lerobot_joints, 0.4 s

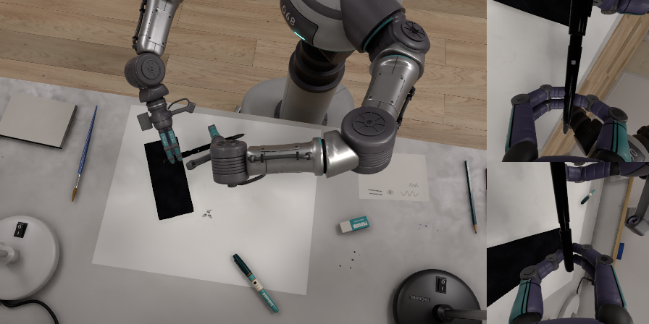R joints 102 4 61 52 -10 -36 -66, 475 84 835, 22 81 -54, 14 52 84, 5, tips 0 -8 95, 8 8 96, -8 8 96. L joints 110 34 65 74 -38 -73 102, 393 106 825, -14 -52 -84, -22 -81 54, 4, tips 0 9 83, 8 -7 84, -8 -6 84. Torso joints 148. Camera 529 384 1624, -19 -26 -95, -81 58 0
{"right_j1.pos": 102.3, "right_j2.pos": 4.4, "right_j3.pos": 60.8, "right_j4.pos": 52.1, "right_j5.pos": -10.4, "right_j6.pos": -36.0, "right_j7.pos": -65.8, "right_grip.pos": 6, "right_thumb_x.pos": 0.0, "right_thumb_y.pos": -8.3, "right_thumb_z.pos": 94.8, "right_index_x.pos": 7.6, "right_index_y.pos": 8.1, "right_index_z.pos": 96.2, "right_middle_x.pos": -7.6, "right_middle_y.pos": 8.1, "right_middle_z.pos": 96.2, "left_j1.pos": 110.2, "left_j2.pos": 34.3, "left_j3.pos": 64.6, "left_j4.pos": 73.9, "left_j5.pos": -38.0, "left_j6.pos": -72.8, "left_j7.pos": 101.9, "left_grip.pos": 5, "left_thumb_x.pos": 0.0, "left_thumb_y.pos": 9.1, "left_thumb_z.pos": 83.0, "left_index_x.pos": 7.6, "left_index_y.pos": -6.5, "left_index_z.pos": 83.8, "left_middle_x.pos": -7.6, "left_middle_y.pos": -6.4, "left_middle_z.pos": 84.0, "t1.pos": 147.7}

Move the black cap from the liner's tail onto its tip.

{"right_j1.pos": 99.6, "right_j2.pos": 1.2, "right_j3.pos": 61.6, "right_j4.pos": 41.3, "right_j5.pos": -10.0, "right_j6.pos": -42.6, "right_j7.pos": -67.8, "right_grip.pos": 0, "right_thumb_x.pos": 0.0, "right_thumb_y.pos": 16.3, "right_thumb_z.pos": 76.8, "right_index_x.pos": 7.6, "right_index_y.pos": -13.9, "right_index_z.pos": 83.3, "right_middle_x.pos": -7.6, "right_middle_y.pos": -13.9, "right_middle_z.pos": 83.3, "left_j1.pos": 111.3, "left_j2.pos": 36.1, "left_j3.pos": 64.1, "left_j4.pos": 77.5, "left_j5.pos": -38.4, "left_j6.pos": -71.6, "left_j7.pos": 103.0, "left_grip.pos": 0, "left_thumb_x.pos": 0.0, "left_thumb_y.pos": -4.6, "left_thumb_z.pos": 73.0, "left_index_x.pos": 7.6, "left_index_y.pos": 5.8, "left_index_z.pos": 75.2, "left_middle_x.pos": -7.6, "left_middle_y.pos": 5.9, "left_middle_z.pos": 75.1, "t1.pos": 147.7}
